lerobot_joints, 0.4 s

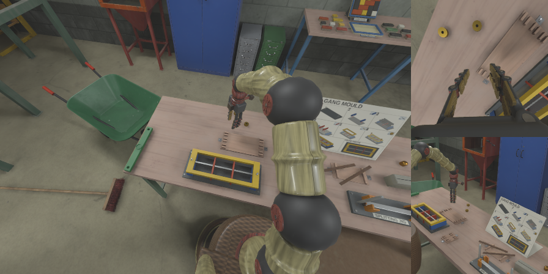R joints -20 29 25 75 1 51 -113, 653 235 113, -1 0 -100, -74 -68 0, 54. Torso joints 255. Base. Camera 46 215 872, 51 16 -85, 30 -95 0
{"j1.pos": -20.4, "j2.pos": 28.9, "j3.pos": 24.7, "j4.pos": 75.2, "j5.pos": 0.6, "j6.pos": 51.3, "j7.pos": -112.6, "grip.pos": 41, "t1.pos": 254.9, "forward.pos": 0.0, "left.pos": 0.0, "turn_left.pos": 0.0}

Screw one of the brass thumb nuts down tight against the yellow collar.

{"j1.pos": -17.5, "j2.pos": 44.7, "j3.pos": 16.9, "j4.pos": 56.9, "j5.pos": 0.0, "j6.pos": 61.2, "j7.pos": -136.8, "grip.pos": 41, "t1.pos": 254.9, "forward.pos": 0.0, "left.pos": 0.1, "turn_left.pos": 0.0}
